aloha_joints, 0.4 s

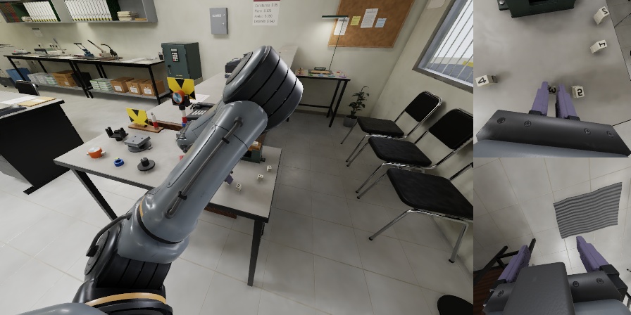R joints 90 0 -109 80 -71 4 -153, 461 46 707, 0 1 -100, -59 -81 -1, 94. L joints 135 11 100 133 56 -7 -21, 257 599 883, 38 28 -88, 59 -81 0, 19. Torso joints 245. Base. Head 77 37. Camera 179 85 1392, 18 78 -61, 97 -22 0
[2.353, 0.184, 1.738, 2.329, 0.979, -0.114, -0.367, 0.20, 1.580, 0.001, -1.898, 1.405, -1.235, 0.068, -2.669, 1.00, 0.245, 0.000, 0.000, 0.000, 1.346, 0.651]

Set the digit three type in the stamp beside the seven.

[2.497, 0.109, 1.572, 2.239, 1.086, 0.187, -0.483, 0.00, 1.579, -0.001, -1.898, 1.403, -1.235, 0.068, -2.669, 1.00, 0.245, 0.000, 0.000, 0.000, 1.345, 0.651]
